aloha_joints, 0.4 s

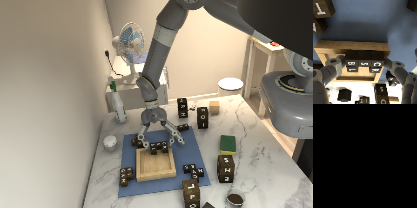R joints 6 54 -4 101 21 47 115, 562 8 60, -11 33 -94, -96 -27 2, 72, tips 0 -49 176, 30 106 171, 0 45 178, -30 106 171. Torso joints 822. Camera 367 671 721, 22 -81 -54, -98 -18 -12
[0.106, 0.934, -0.065, 1.761, 0.374, 0.827, 2.010, 0.47, 0.000, -0.049, 0.176, 0.030, 0.106, 0.171, 0.000, 0.045, 0.178, -0.030, 0.106, 0.171, 0.822]

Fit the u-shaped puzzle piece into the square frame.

[0.107, 0.938, -0.064, 1.761, 0.377, 0.822, 2.009, 0.37, 0.000, -0.045, 0.175, 0.030, 0.106, 0.170, 0.000, 0.040, 0.177, -0.030, 0.106, 0.170, 0.822]
